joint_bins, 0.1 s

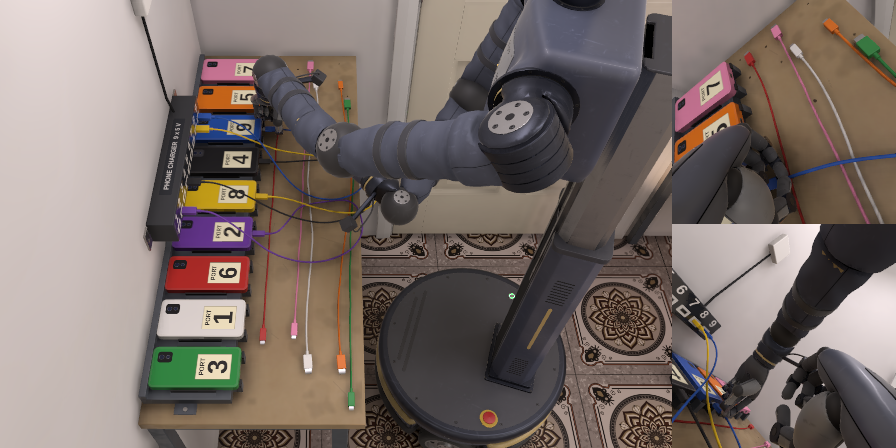R joints 16 -4 -78 79 -80 -111 82, 433 0 119, 66 -56 -50, 49 -19 85, 0, tips 18 36 106, 18 59 108, 6 43 74, -10 40 66, -21 39 59. L joints 56 -8 -70 41 54 -60 -18, 578 -86 22, -10 29 -95, -44 84 30, 0, tips 18 -41 107, 19 -53 108, 6 -45 63, -10 -43 56, -22 -42 51. Torso joints 821. Base. Camera 130 875 1144, 18 -55 -82, -95 -31 0

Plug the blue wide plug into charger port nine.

128 128 128 128 128 128 128 1 128 128 128 128 128 128 128 128 128 128 128 128 128 128 128 128 128 128 128 128 128 128 0 128 128 128 128 128 128 128 128 128 128 128 128 128 128 128 128 128 128 128
